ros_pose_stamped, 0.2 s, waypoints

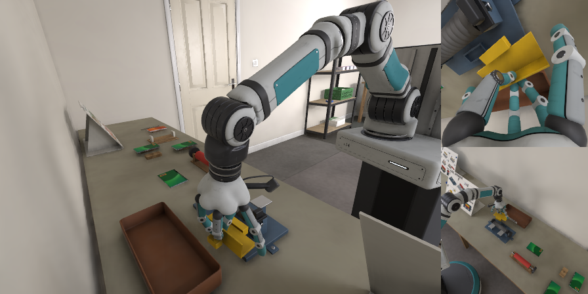R 717 172 89, 7 -13 -99, 90 45 1, 2, tips 0 -7 146, 90 -30 145, 6 8 148, -6 8 148, -90 -29 145. Base. Camera 794 523 421, -23 -90 -36, -96 26 -6
pose: {position: {x: 0.7171, y: 0.1717, z: 0.0888}, orientation: {x: 0.525, y: 0.848, z: -0.038, w: 0.067}}
gripper: {position: 0.0020}
thumb: {thumb_x: 0.0000, thumb_y: -0.0073, thumb_z: 0.1465}
index: {index_x: 0.0905, index_y: -0.0298, index_z: 0.1447}
middle: {middle_x: 0.0056, middle_y: 0.0076, middle_z: 0.1483}
ring: {ring_x: -0.0064, ring_y: 0.0079, ring_z: 0.1476}
little: {little_x: -0.0896, little_y: -0.0292, little_z: 0.1452}
base: {forward: 0.0000, left: 0.0000, turn_left: 0.000}

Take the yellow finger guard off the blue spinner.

pose: {position: {x: 0.7074, y: 0.1717, z: 0.1191}, orientation: {x: 0.559, y: 0.820, z: -0.006, w: 0.125}}
gripper: {position: 0.0000}
thumb: {thumb_x: 0.0000, thumb_y: 0.0027, thumb_z: 0.1405}
index: {index_x: 0.0888, index_y: -0.0289, index_z: 0.1455}
middle: {middle_x: -0.0030, middle_y: -0.0036, middle_z: 0.1399}
ring: {ring_x: 0.0015, ring_y: -0.0015, ring_z: 0.1400}
little: {little_x: -0.0892, little_y: -0.0292, little_z: 0.1453}
base: {forward: -0.0005, left: 0.0002, turn_left: 0.000}
